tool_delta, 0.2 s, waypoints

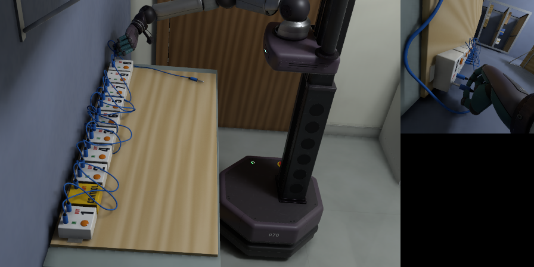R -279 1010 1803, -84 39 -38, 40 -4 -92, 2, tips 18 34 106, 18 57 108, 6 45 63, -10 43 56, -22 42 51. Base. Camera 1111, 5 61 79, 100 -7 0

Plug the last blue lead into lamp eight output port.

R504501505500500500498t503525483i506477481m500500502r500499501l501499501 B500500500
